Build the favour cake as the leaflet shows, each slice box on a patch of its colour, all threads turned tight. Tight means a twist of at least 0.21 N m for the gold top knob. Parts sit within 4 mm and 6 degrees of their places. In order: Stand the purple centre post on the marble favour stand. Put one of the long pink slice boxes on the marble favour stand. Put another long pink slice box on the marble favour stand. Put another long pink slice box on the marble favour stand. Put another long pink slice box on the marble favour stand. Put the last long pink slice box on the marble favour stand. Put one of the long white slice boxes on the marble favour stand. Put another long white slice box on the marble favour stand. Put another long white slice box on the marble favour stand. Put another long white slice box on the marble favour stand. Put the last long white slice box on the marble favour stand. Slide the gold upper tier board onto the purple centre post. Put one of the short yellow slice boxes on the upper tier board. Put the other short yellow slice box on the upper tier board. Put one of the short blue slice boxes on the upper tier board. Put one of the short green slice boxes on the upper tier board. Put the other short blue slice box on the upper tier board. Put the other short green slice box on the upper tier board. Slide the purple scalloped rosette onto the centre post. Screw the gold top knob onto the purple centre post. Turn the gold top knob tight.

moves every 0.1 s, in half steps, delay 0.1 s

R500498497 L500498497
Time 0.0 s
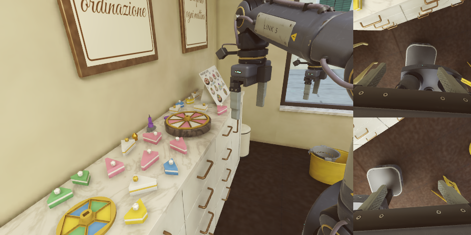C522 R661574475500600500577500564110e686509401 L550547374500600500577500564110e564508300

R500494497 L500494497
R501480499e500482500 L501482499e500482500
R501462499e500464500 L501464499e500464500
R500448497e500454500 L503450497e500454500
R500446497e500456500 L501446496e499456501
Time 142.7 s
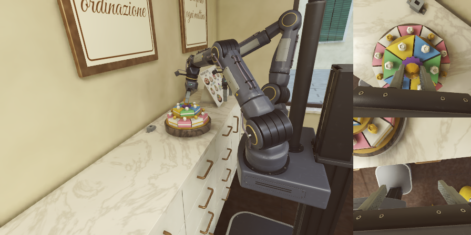C522 R574585527500600500548500588110e638490500 L511584522472596500501500600030e551512449

L501500497500616500500
L502500499500620500500
L502500499500622500500
L502500499500622500500
L504500498500620500500
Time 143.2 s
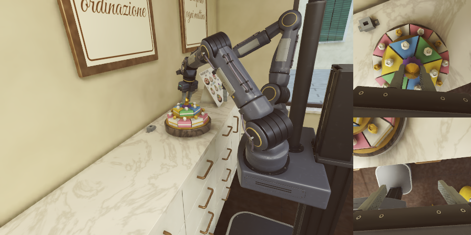C522 R574585527500600500548500588110e638490500 L511584522486596524587500550030e539507435

L504500498500620500500
L504500498500622500500
L503500497500620500500
L503500497500618500500
L503500497500618500500
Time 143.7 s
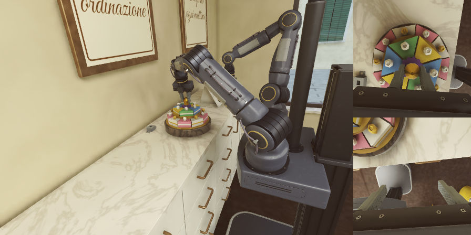C522 R574585527500600500548500588110e638490500 L511584522515596524585500448030e522516432

L503500497500620500500
L502500495500622500500
L502500495501618502500
L502500495501610502500
L503500497500576500500
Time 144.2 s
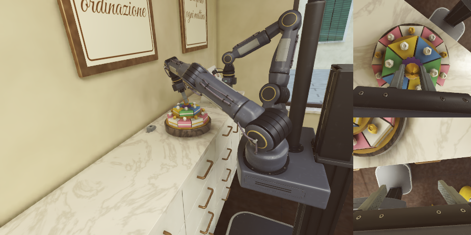C522 R574585527500600500548500588110e638490500 L511584521528596499496500400030e521533447

L501500497
hold
hold
L501500497500500500513
hold
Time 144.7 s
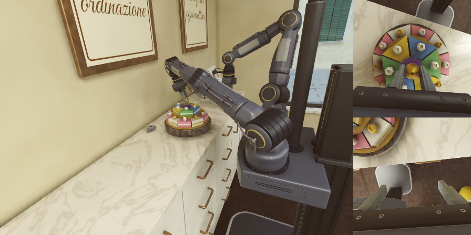C522 R574585527500600500548500588110e638490500 L511584521527596493473500404030e527540455

hold
hold
L503498497501496502500
L501498497502466506500
L501498497502430510500
